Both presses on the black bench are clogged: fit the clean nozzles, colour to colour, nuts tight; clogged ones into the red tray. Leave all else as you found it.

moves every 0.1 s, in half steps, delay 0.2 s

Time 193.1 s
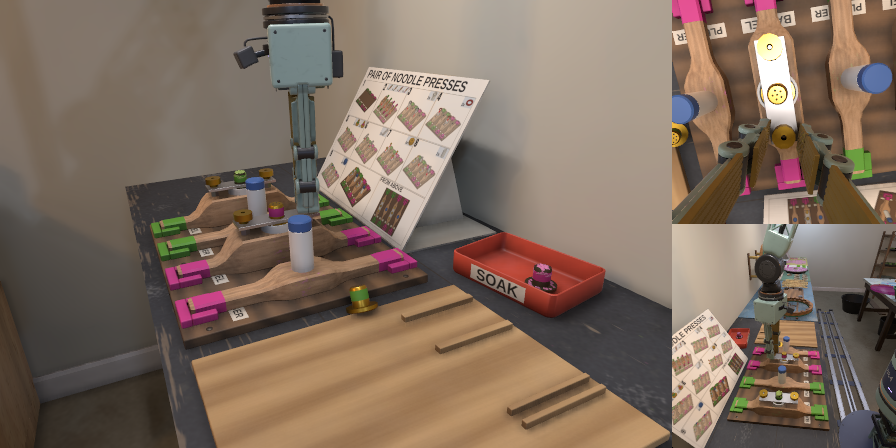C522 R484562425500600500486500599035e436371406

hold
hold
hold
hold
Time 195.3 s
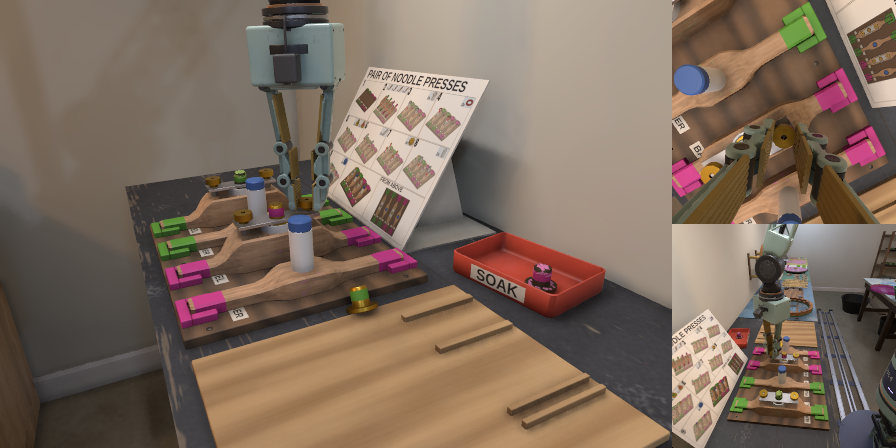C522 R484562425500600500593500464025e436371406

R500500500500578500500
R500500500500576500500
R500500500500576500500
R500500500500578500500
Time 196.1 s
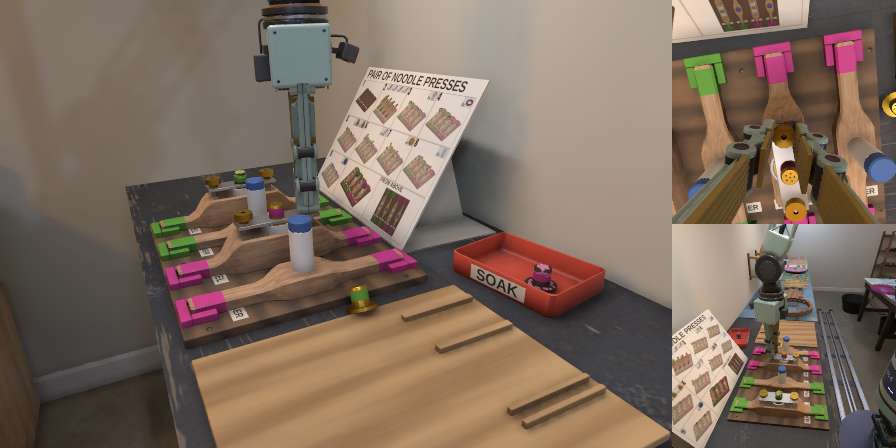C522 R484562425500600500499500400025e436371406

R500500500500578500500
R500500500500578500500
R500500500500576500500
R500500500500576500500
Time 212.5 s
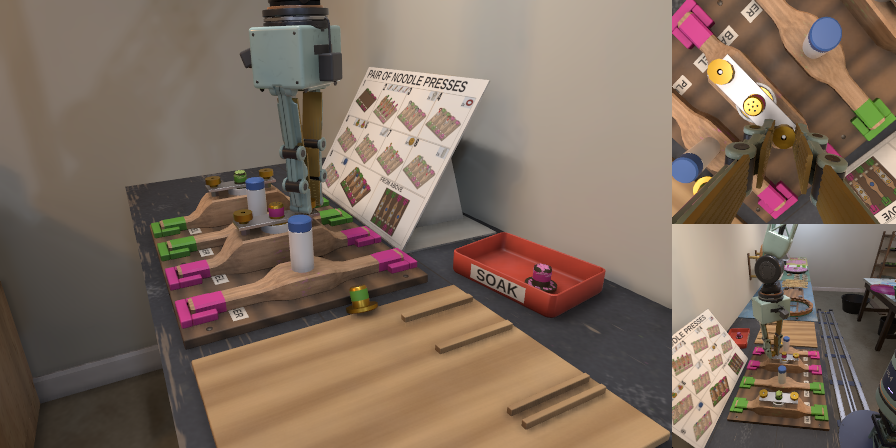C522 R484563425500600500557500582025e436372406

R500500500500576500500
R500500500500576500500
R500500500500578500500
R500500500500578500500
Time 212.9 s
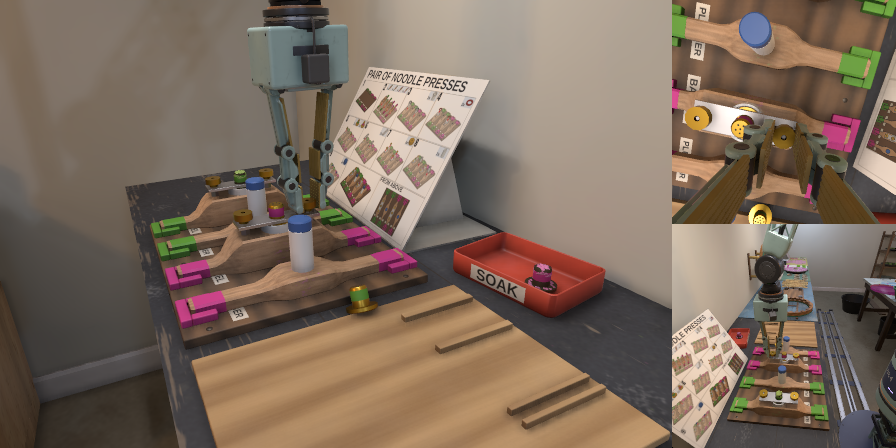C522 R484563425500600500593500536025e436372406

R500500500500576500500
R500500500500576500500
R500500500500578500500
R498500500500578500500
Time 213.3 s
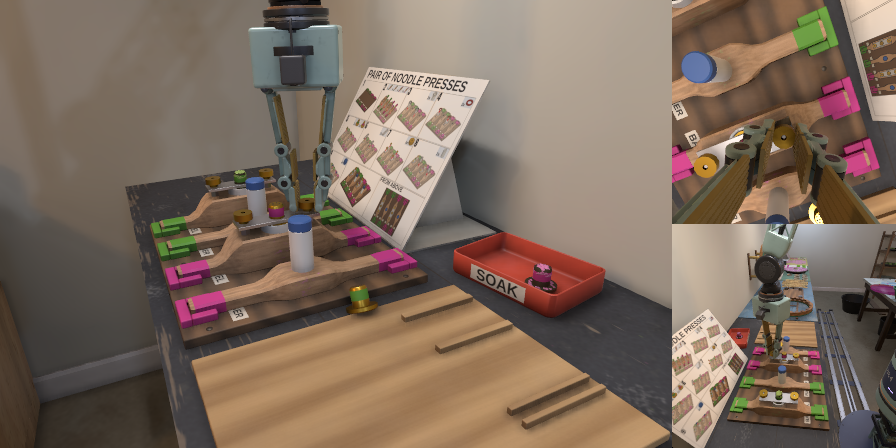C522 R484563425500600500597500477025e436372406

R498500500500576500500
R498500500500576500500
R500500500500576500500
R500500500500578500500
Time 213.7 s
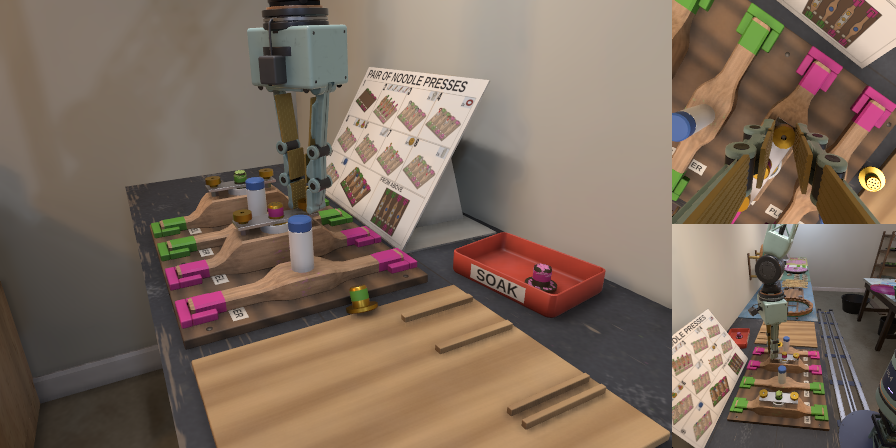C522 R484563425500600500567500426025e436372406

R500500500500578500500
R500500500500576500500
R500500500500576500500
R500500500500578500500
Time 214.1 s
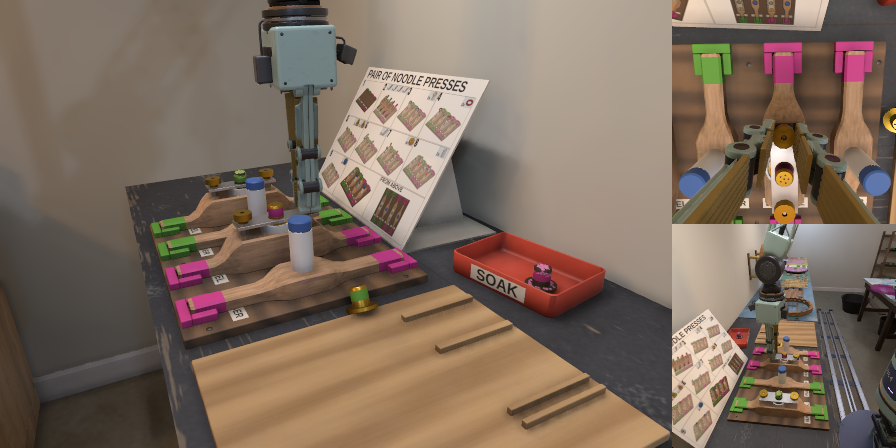C522 R484563425500600500514500401025e436372406

R500500500500578500500
R500500500500576500500
R500500500500576500500
R500500500500576500500
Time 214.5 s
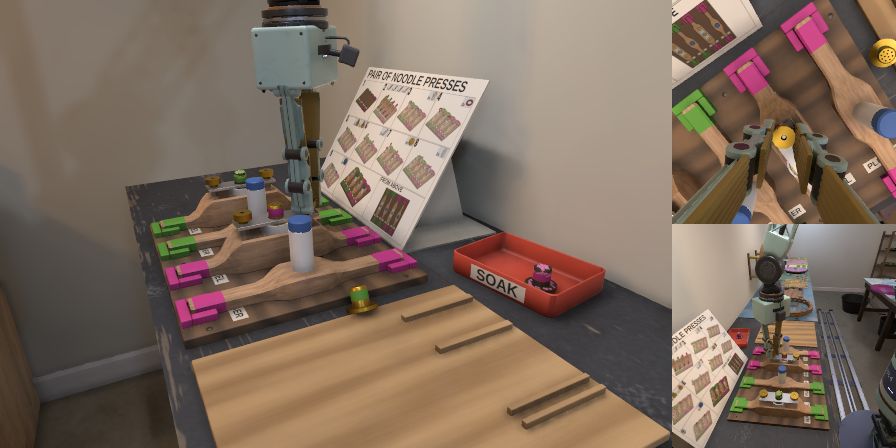C522 R484563425500600500455500411025e436372406

R500500500500578500500
R500500502500578500500
R500500502500576500500
R500500500500576500500
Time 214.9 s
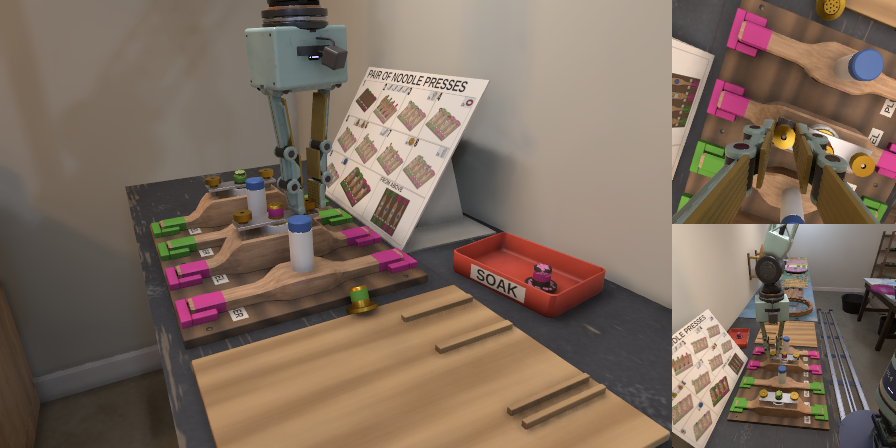C522 R483563425500600500413500452025e436372406

R500500500500578500500
R502500500500578500500
R502500500500576500500
R500500500500576500500
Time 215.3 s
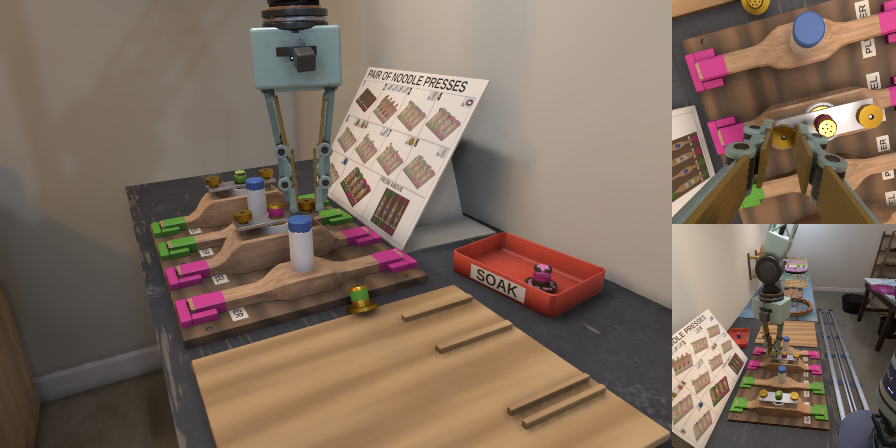C522 R483563425500600500400500509025e436372406

R500500500500570500500
R500500500500558500510
R500500500500532500500
R500500500500510500500
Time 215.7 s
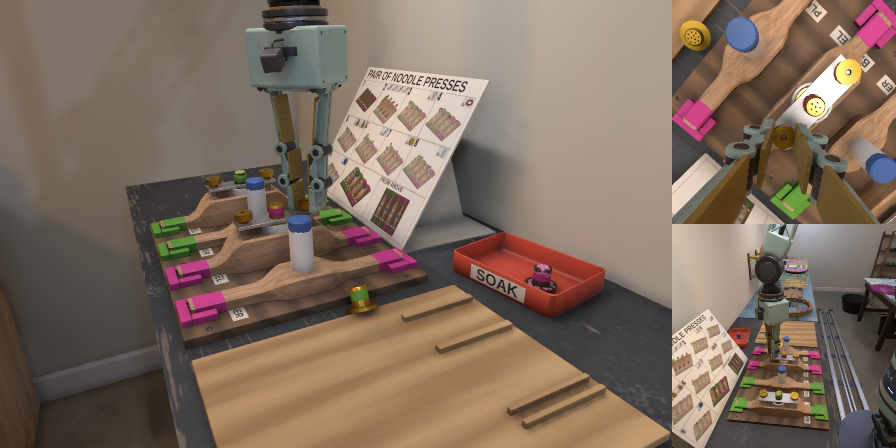C522 R484563425500600500419500558025e436372406

hold
hold
hold
R500500500500496500500
R500500500500474500500
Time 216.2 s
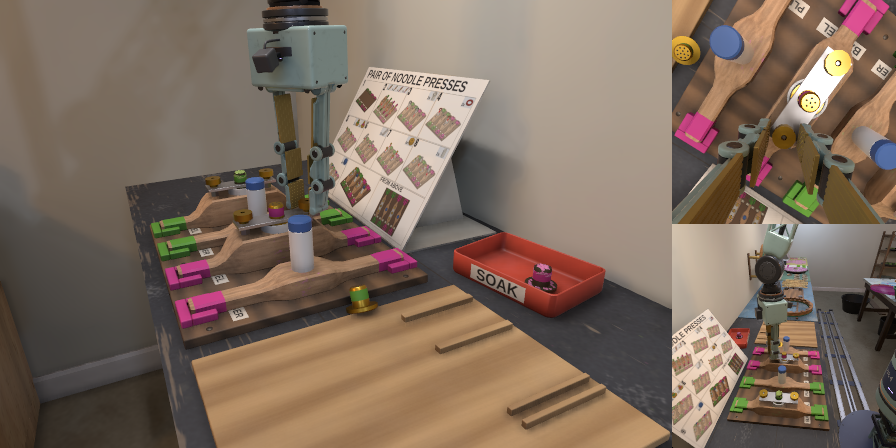C522 R484563425500600500421500562035e436372406

R500500500500448500500
R500500500500432500500
R500500500500424500500
R500500500500422500500
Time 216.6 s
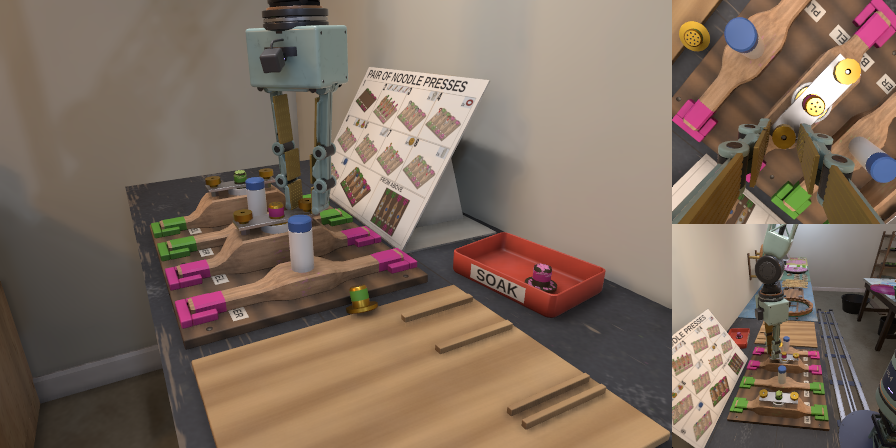C522 R484563425500600500408500538035e436372406

R500500500500424500500
R500500500500424500500
R500500500500422500500
R500500500500422500500
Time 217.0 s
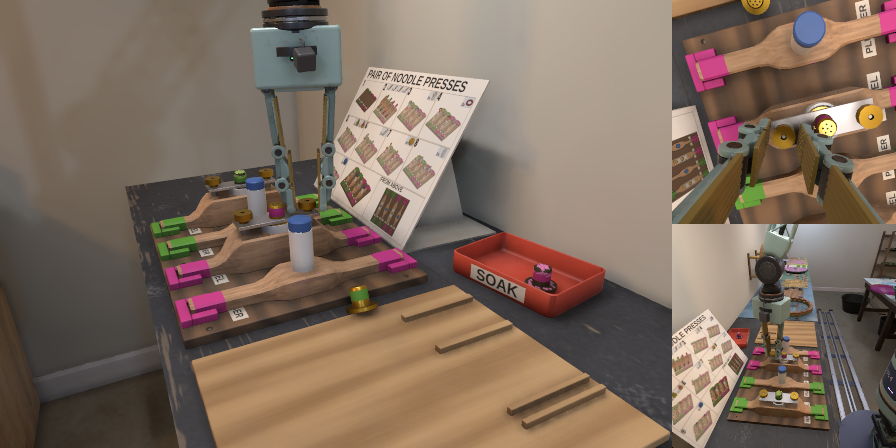C522 R484563425500600500402500480035e436372406

R500500500500424500500
R500500500500424500500
R500500500500424500500
R500500500500422500500
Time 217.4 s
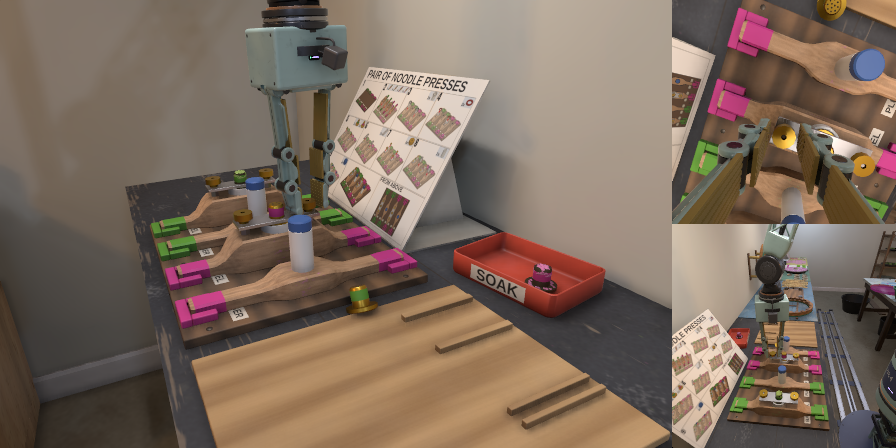C522 R484563425500600500431500428035e436372406

R500500500500422500500
R500500500500424500500
R500500500500424500500
R500500500498422500500
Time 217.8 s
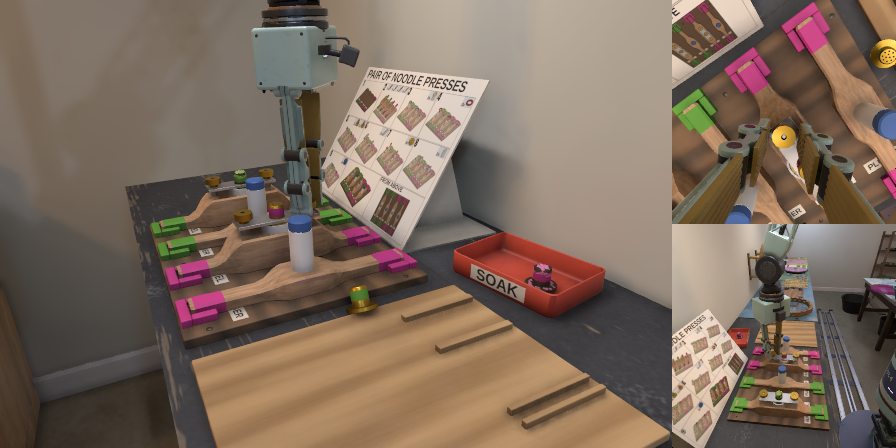C522 R484563425500600500484501401035e436372406

R500500500498424500500
R500500500500424500500
R500500498500424500500
R500500500500424500500
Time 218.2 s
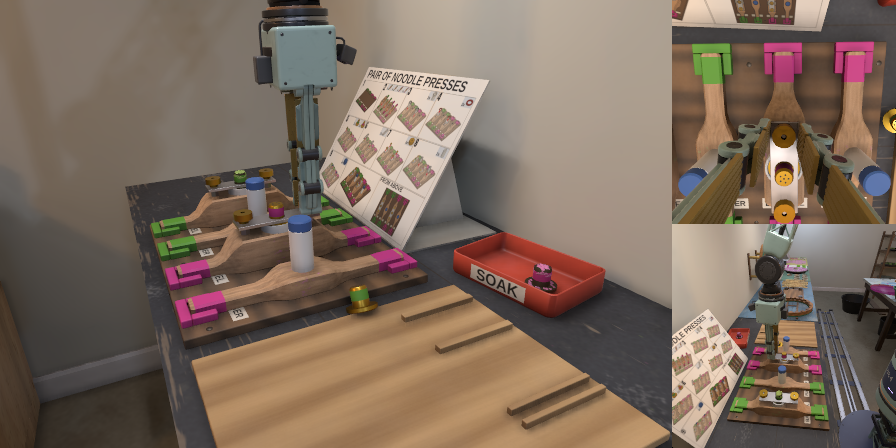C522 R484563425500600500542500409035e436372406

R500500502500422500500
R500500500500422500500
R500500500500424500500
R500500500500424500500
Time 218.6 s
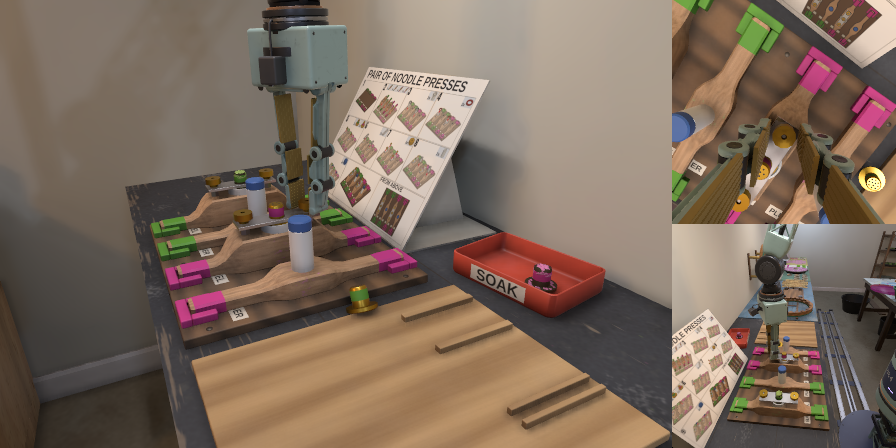C522 R484563425500600500586500449035e436372406

R500500500500430500500
R500498500500438500500
R500500500500462500500
R500500500
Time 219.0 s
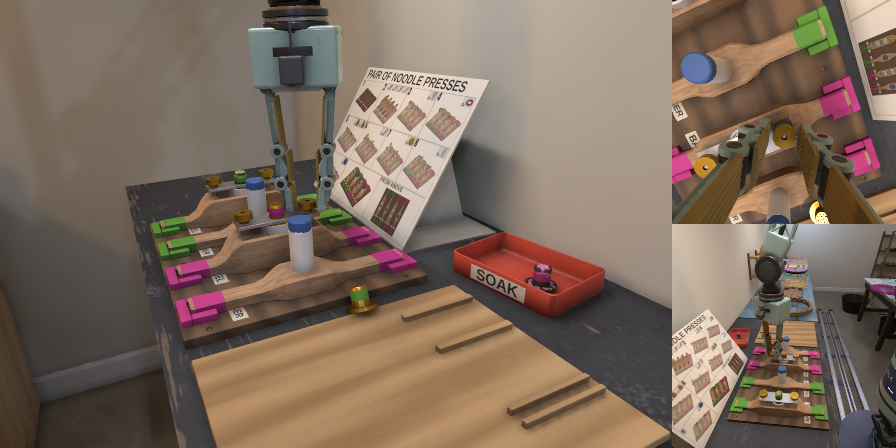C522 R484563425500600500600500503035e436372406

hold
R500500500500502500481
hold
R500500500500500500500
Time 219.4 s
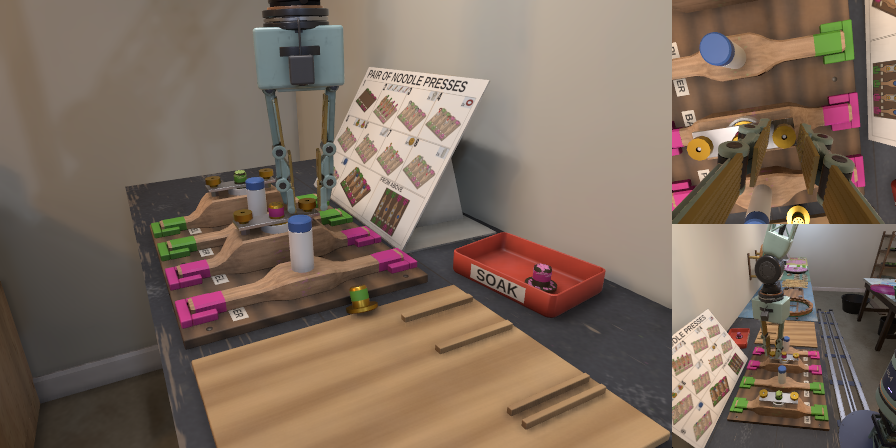C522 R483563425500600500599500514035e436372406

hold
hold
hold
R500498500500526500500
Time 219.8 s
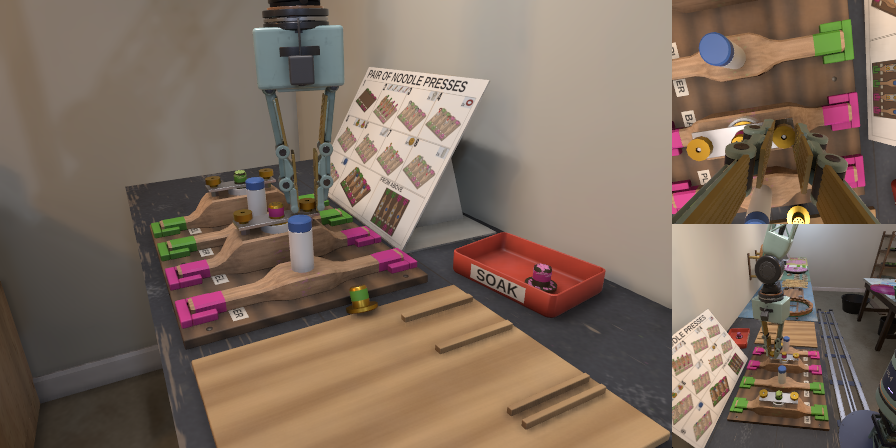C522 R484563425500600500599500514025e436372406

R500498500500554500500
R500500500500570500500
R500500500500576500500
R500500500500580500500
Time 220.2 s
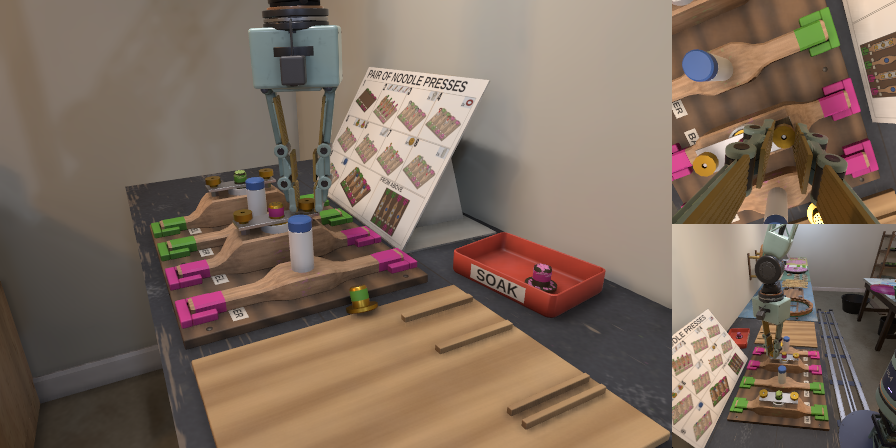C522 R484563425500600500598500479025e436372406

R500500500500580500500
R500500500500580500500
R500500500500580500500
R500500500500580500500
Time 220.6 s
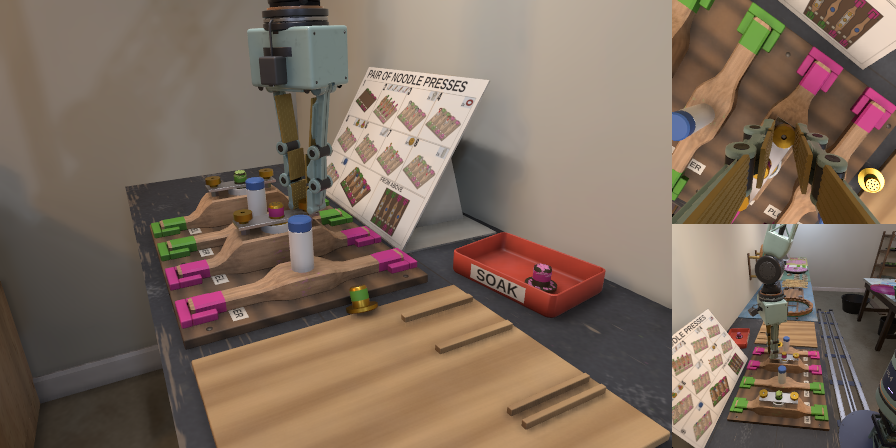C522 R484563425500600500567500426025e436372406

R500500500500580500500
R500500500500582500500
R500500500500582500500
R500500500500580500500
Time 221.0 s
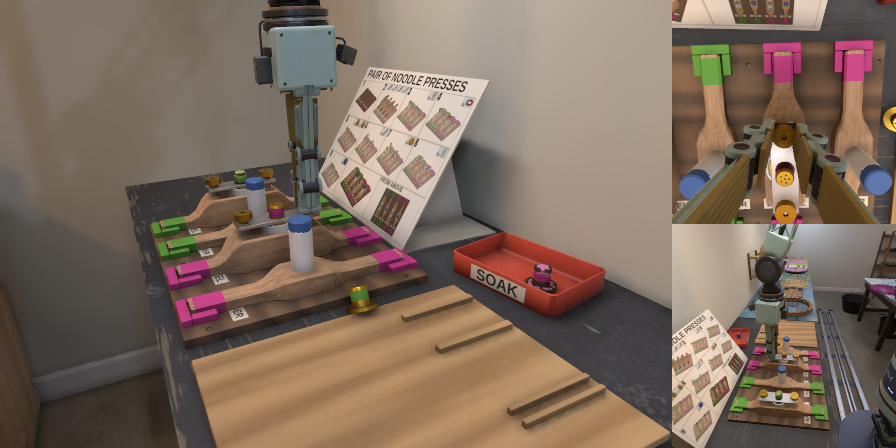C522 R484563425500600500511500401025e436372406

R500500500500580500500
R500500500500580500500
R500500500500580500500
R500500500500580500500
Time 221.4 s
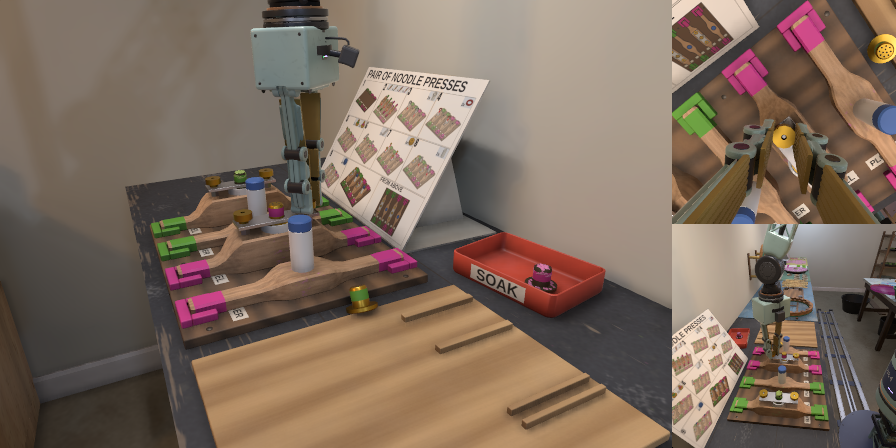C522 R484563425500600500451500413025e436372406

R500500500500580500500
R500500500500580500500
R500500500500580500500
R500500500500580500500
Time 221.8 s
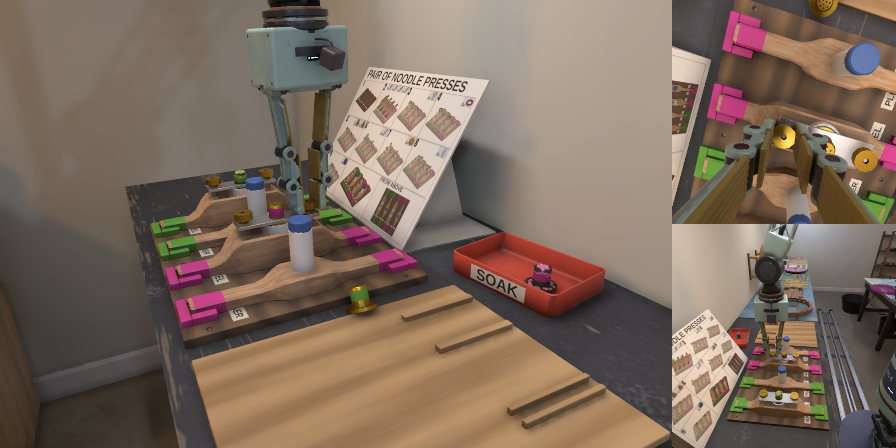C522 R484563425500600500409500458025e436372406

R500500500500580500500
R500500500500572500500
R500500500500564500500
R500500500500556500500
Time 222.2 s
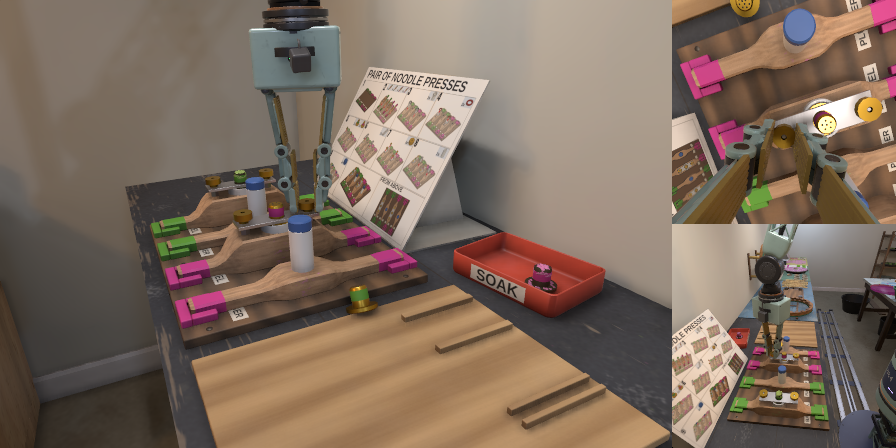C522 R484563425500600500401500516025e436372406

R500500500500548500500
R500498500500542500500
R500498500500536500500
R500498500500534500500
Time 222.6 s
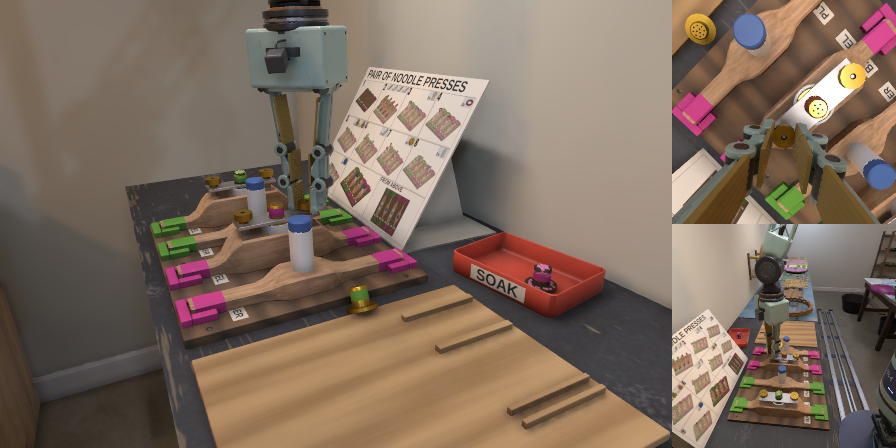C522 R484563425500600500413500550025e436372406

R500498500500530500500
R500498500500520500500
hold
hold
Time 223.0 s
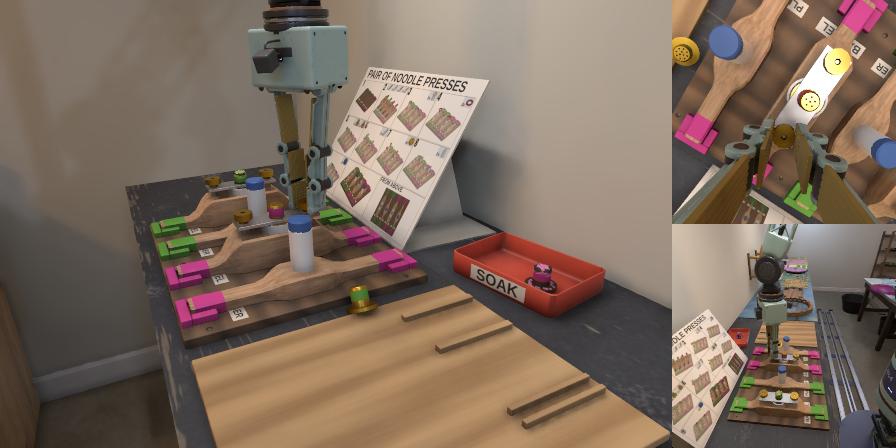C522 R484563425500600500424500565025e436372406

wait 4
R498496500
hold
hold
R500498500
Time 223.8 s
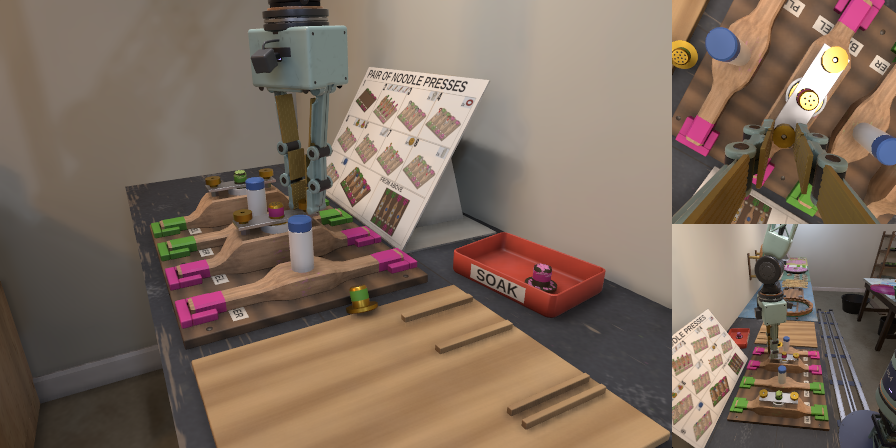C522 R484563425500600500424500565025e436372406

hold
R500498500502512500500
R500498500500530500500
R500498500500534500500
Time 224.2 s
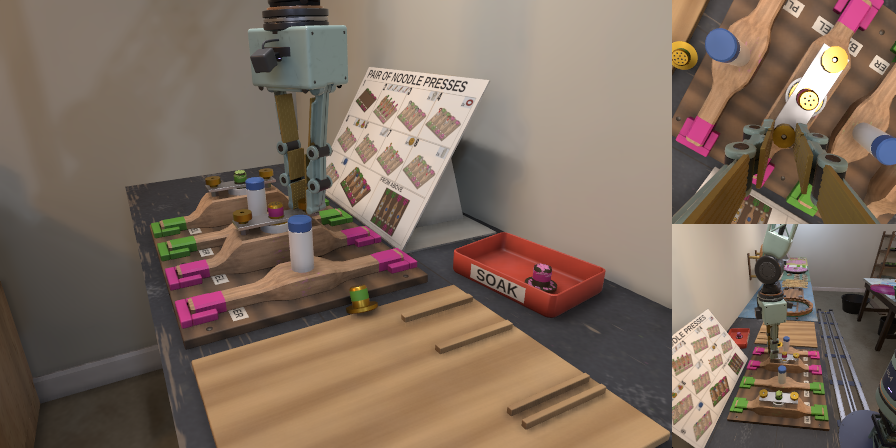C522 R484563425500600500426500567025e436372406

R500498500500520500500
hold
R500498500500504500500
hold
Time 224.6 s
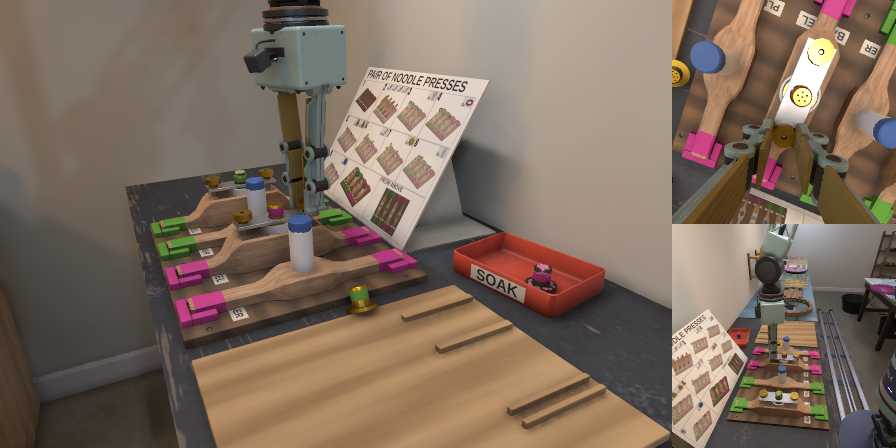C522 R484563425500600500437500577026e436372406

hold
R500498500500502500514
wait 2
R500500500500502500500
R500500500
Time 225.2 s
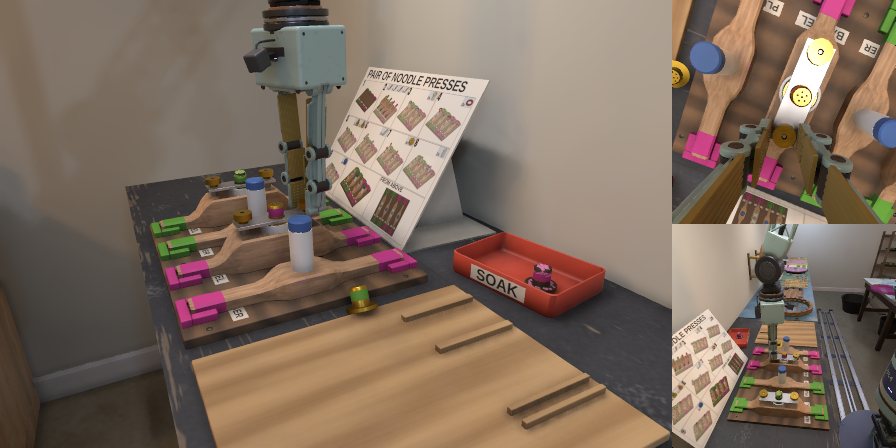C522 R484563425500600500437500578040e436372406

hold
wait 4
R500502500
hold
hold
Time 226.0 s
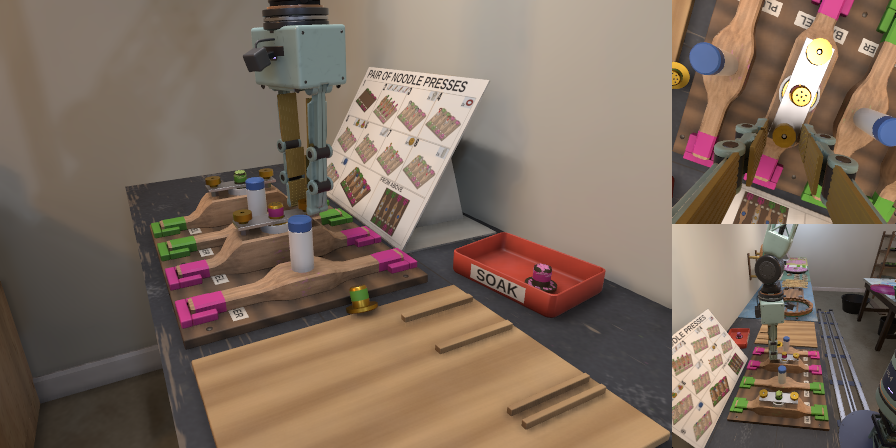C522 R484563425500600500438500578040e436372406

hold
R500480500
R497458504
R489440523500498500500
R479440545500494500500
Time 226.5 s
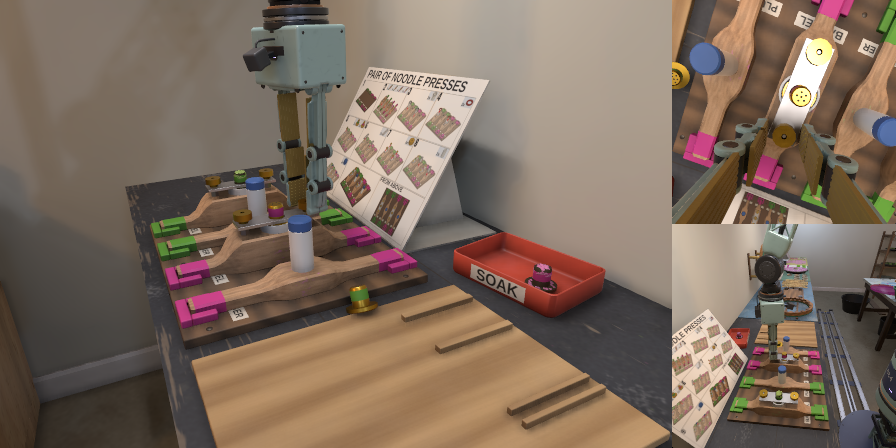C522 R484560425500600500438500578040e433369405

R468454566500490502500
R462470581500488502500
R461488589500486502500
R458494591502486500500
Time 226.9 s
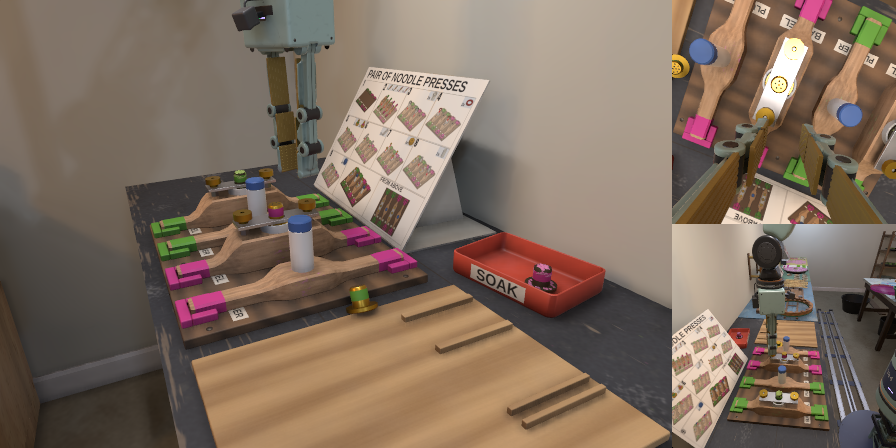C522 R478548436501600500434500575040e422363410

R457502589502486502500
R457508589502486502500
R459516589504486503500
R462520581504488503500
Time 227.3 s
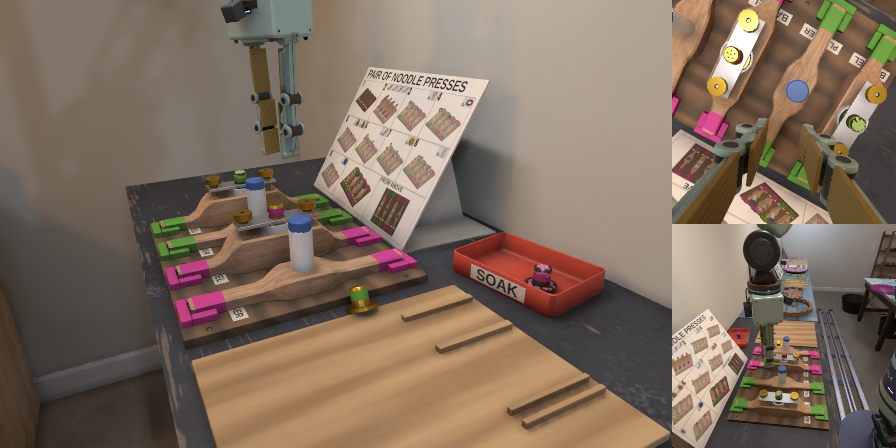C522 R469547456501600498426502567040e416364422

R471528560504492503500
R480528540504494501500
R491518519
hold
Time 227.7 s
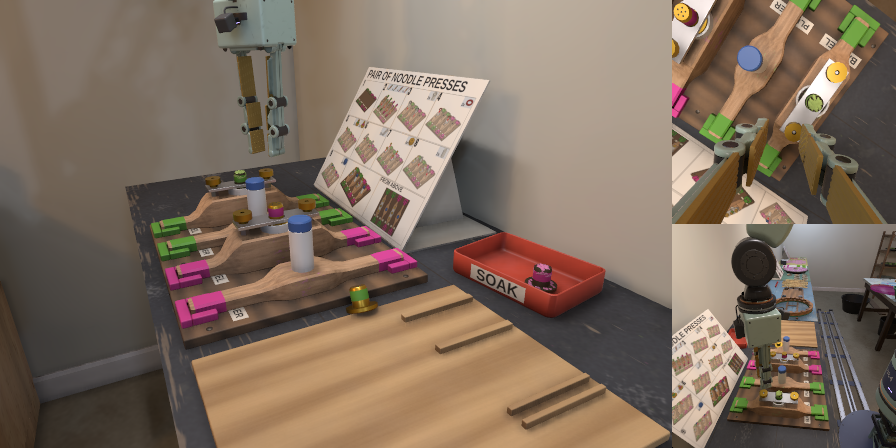C522 R462552471501600498421502561040e414368432

R500502500
hold
hold
hold
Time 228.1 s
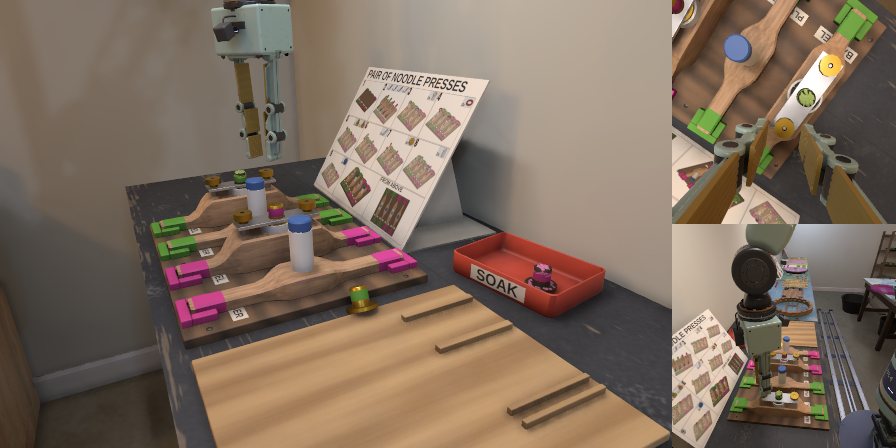C522 R461554473501600500421501561040e415368432

R500520500
R500540500
R500544500
R500532500
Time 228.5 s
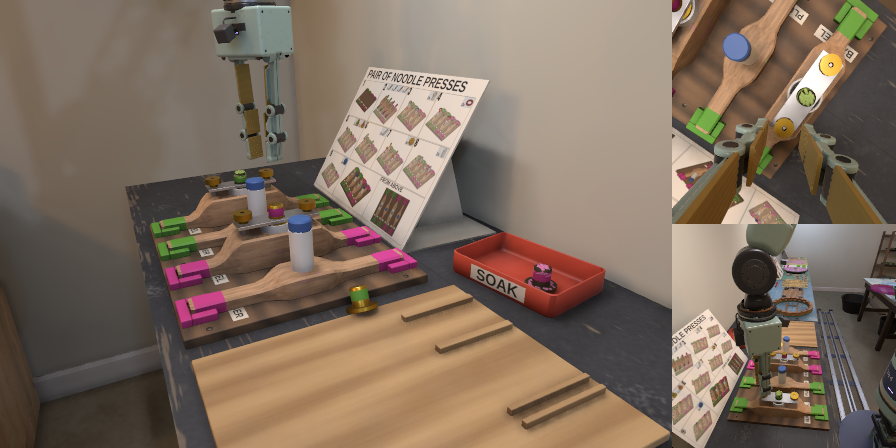C522 R461557473500600500421500561040e417371434

R500516500
R500506500
hold
R500500500500500500475
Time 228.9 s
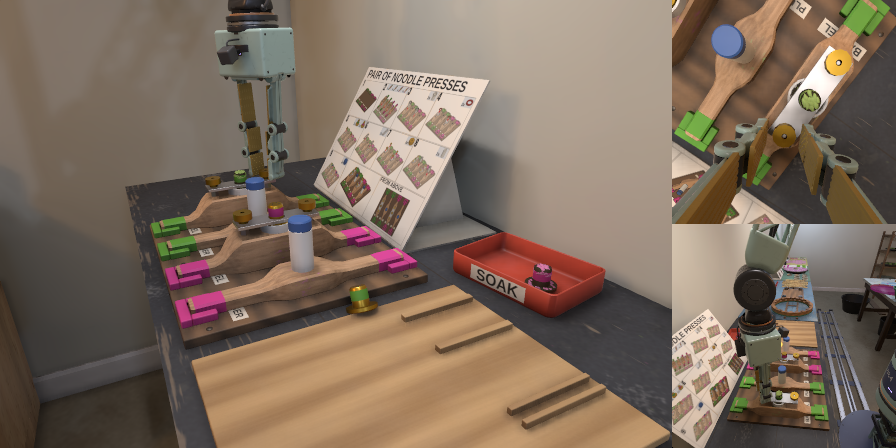C522 R461563473500600500421500561040e420374437

hold
hold
hold
hold
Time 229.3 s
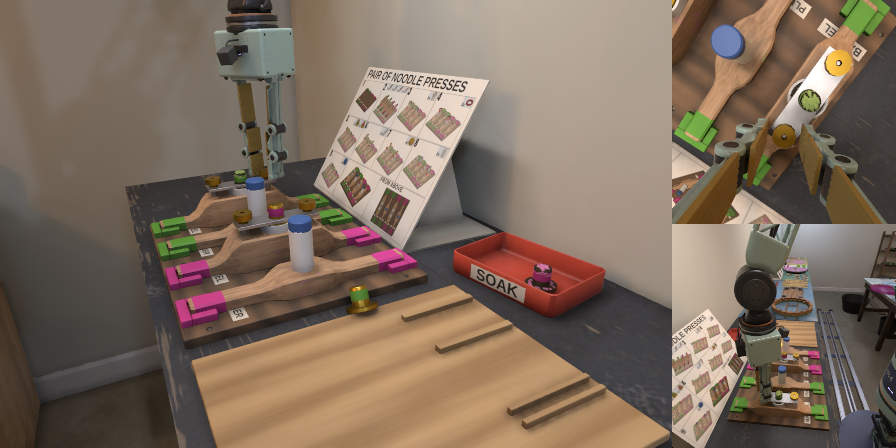C522 R461563473500600500421500561029e420374437

hold
hold
hold
R500500500500474500500
R500500500500446500500
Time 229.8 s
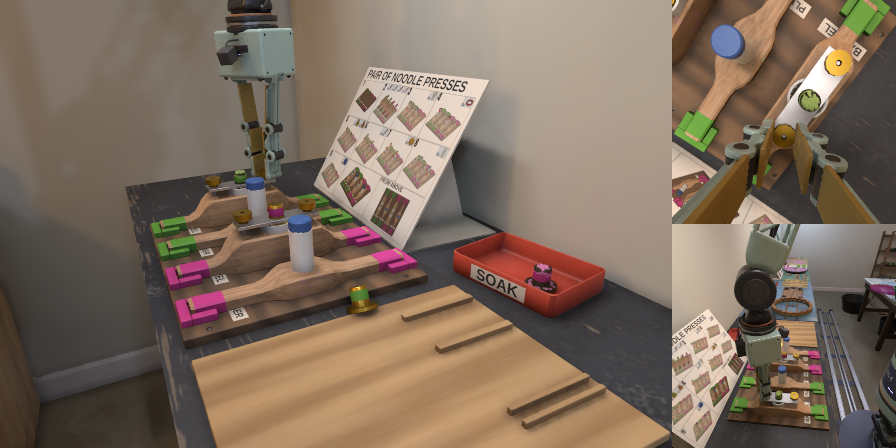C522 R461563473500600500421500561025e420374437

R500500500500430500500
R500500500500422500500
R500500500500420500500
R500500500500420500500
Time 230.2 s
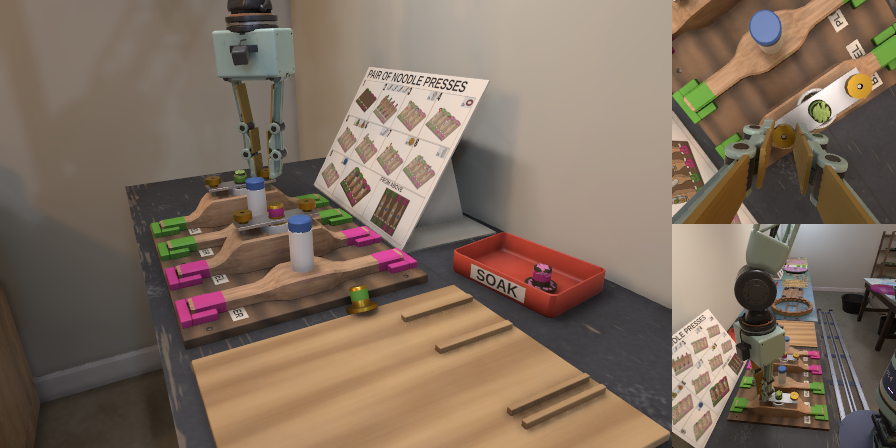C522 R461563473500600500401500515025e420374437

R500500500500420500500
R500500500500420500500
R500500500500420500500
R500500500500420500500
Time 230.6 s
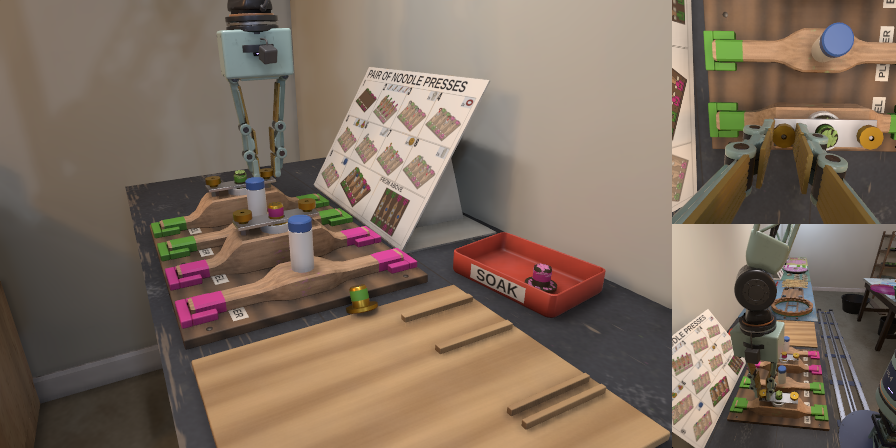C522 R461563473500600500411500455025e420374436

R500500500500420500500
R500500500500420500500
R500500500500420500500
R500500500500420500500
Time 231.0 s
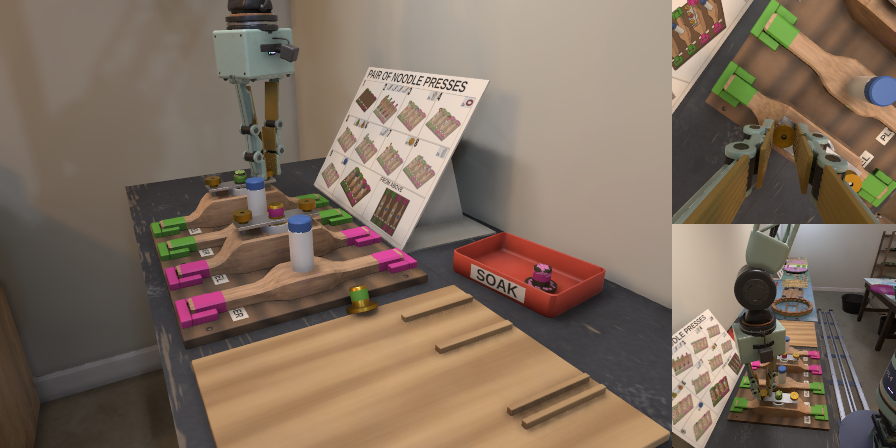C522 R461563473500600500454500411025e420374436

R500500500500420500500
R500500500500420500500
R500500500500420500500
R500500500500420500500
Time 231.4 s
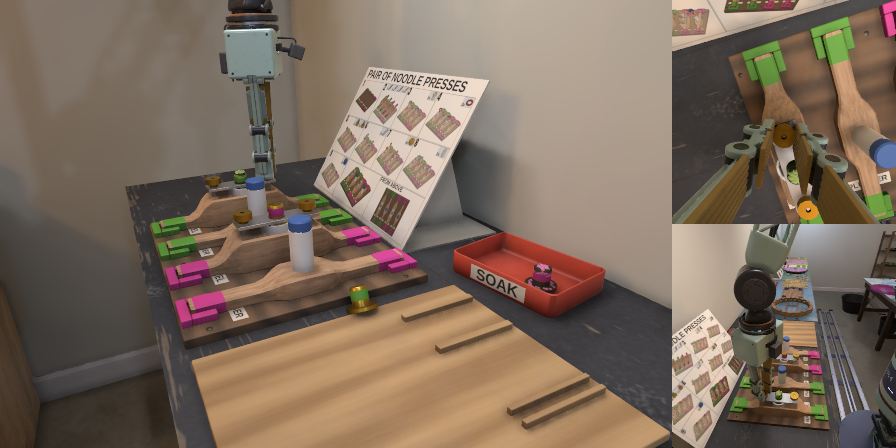C522 R461563473500600500515500401025e420374436

R500500500500420500500
R500500500500420500500
R500500500500420500500
R500500500500420500500
